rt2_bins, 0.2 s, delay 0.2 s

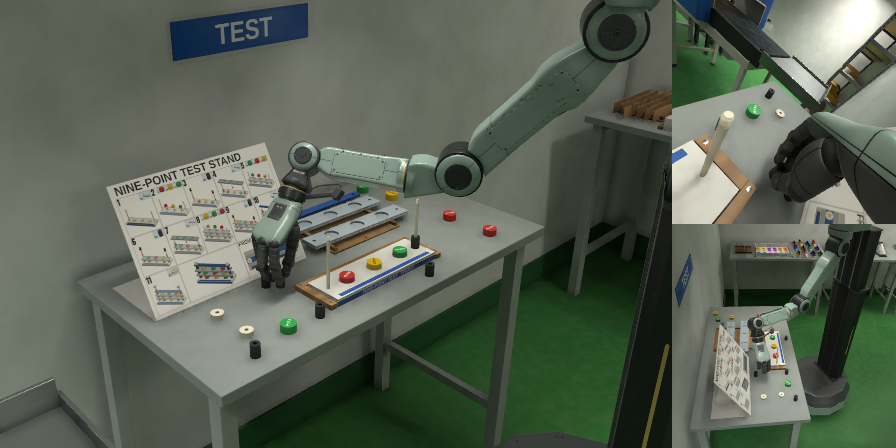R 689 220 52, 0 0 -100, 23 97 0, 12, tips 20 41 149, 31 73 150, 8 72 149, -13 50 70. Base. Camera 25 1521 863, 34 -84 -43, -93 -38 0

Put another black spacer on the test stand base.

0 122 126 146 128 127 101 255 128 130 127 128 127 128 128 127 128 128 129 127 128 128 128
